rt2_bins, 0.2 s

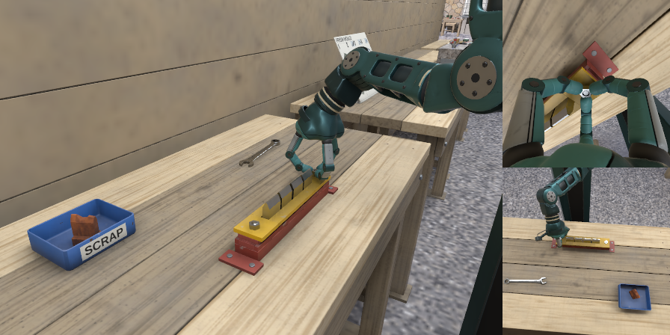R 268 -197 48, 0 0 -100, -99 16 0, 13, tips 0 -15 135, 12 7 135, -13 8 135. Base. Camera 302 563 389, 13 -91 -40, -99 -15 1

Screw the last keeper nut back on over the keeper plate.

0 128 128 128 128 126 74 255 128 127 128 130 130 130 126 129 130 128 128 128
